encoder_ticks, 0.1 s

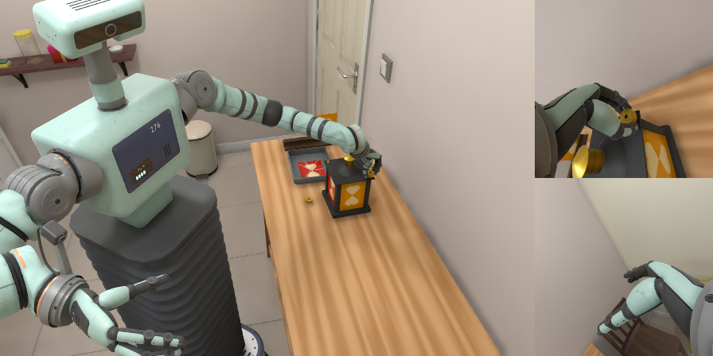R joints 3 77 25 127 -131 56 -86, 446 -341 582, 61 74 -27, 77 -63 1, 81, tips 13 -10 103, 18 89 104, 3 90 105. L joints 20 53 -16 82 49 -99 107, 466 529 176, 0 1 -100, -41 -91 0, 21, tips 13 -23 104, 20 -56 105, 6 -57 105. Torso joints 426. Base. Camera 709 -501 1008, -41 65 -63, 87 49 -6
2079,2923,2332,3490,553,2680,1069,81,13,-10,103,18,89,104,3,90,105,2273,2647,1864,2985,2609,925,3268,21,13,-23,104,20,-56,105,6,-57,105,426,0,0,2048

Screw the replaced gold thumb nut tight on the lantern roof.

2081,2923,2329,3489,552,2679,1070,81,13,-10,103,18,89,104,3,90,105,2219,2746,1833,3018,2652,1203,2942,6,14,-34,101,20,-53,104,5,-50,103,426,0,0,2048
